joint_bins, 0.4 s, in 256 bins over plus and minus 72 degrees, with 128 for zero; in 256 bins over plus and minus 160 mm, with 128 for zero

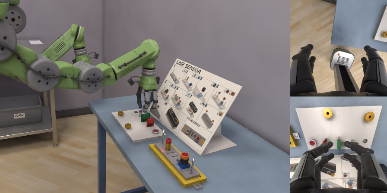R joints -24 47 16 46 127 138 55, 622 43 89, 0 0 -100, -11 99 0, 27, tips 19 -21 147, 18 21 147, -18 21 147, -18 -21 147. L joints 31 -38 85 76 126 155 -164, 406 338 106, 19 -10 -98, 28 -95 15, 126, tips 18 74 147, 18 -74 147, -18 -74 147, -18 74 147. Torso joints 735. Base. Camera 231 -1022 598, 31 87 -38, 95 -31 6

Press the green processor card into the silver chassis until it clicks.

128 128 122 129 134 119 134 54 128 128 128 128 128 128 128 128 128 128 128 128 128 128 128 128 128 128 128 255 128 128 128 128 128 128 128 128 128 128 128 128 128 128 128 128
